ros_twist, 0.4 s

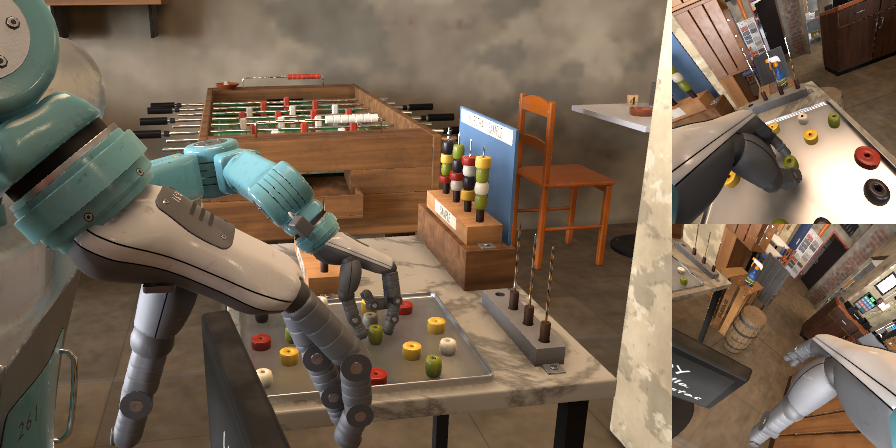R 431 -369 231, 0 0 -100, 100 0 0, 96, tips 15 -12 123, 21 106 124, 4 106 125. L 584 135 28, 9 -36 -93, -97 -24 0, 12, tips 15 -27 124, 15 -64 126, 7 -43 74. Base. Camera 457 -692 447, 9 95 -31, 100 -9 -1

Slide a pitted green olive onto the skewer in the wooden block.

right_twist: {linear: {x: 0.000, y: 0.000, z: 0.000}, angular: {x: 0.00, y: 0.00, z: 0.00}}
right_gripper: {position: 0.096}
right_thumb: {thumb_x: 0.000, thumb_y: 0.000, thumb_z: 0.000}
right_index: {index_x: 0.000, index_y: 0.000, index_z: 0.000}
right_middle: {middle_x: 0.000, middle_y: 0.000, middle_z: 0.000}
left_twist: {linear: {x: -0.001, y: 0.001, z: -0.007}, angular: {x: 0.00, y: 0.00, z: 0.00}}
left_gripper: {position: 0.000}
left_thumb: {thumb_x: 0.003, thumb_y: -0.008, thumb_z: -0.002}
left_index: {index_x: 0.003, index_y: 0.015, index_z: -0.004}
left_middle: {middle_x: 0.000, middle_y: 0.000, middle_z: 0.000}
cmd_vel: {linear: {x: 0.000, y: 0.000}, angular: {z: 0.000}}
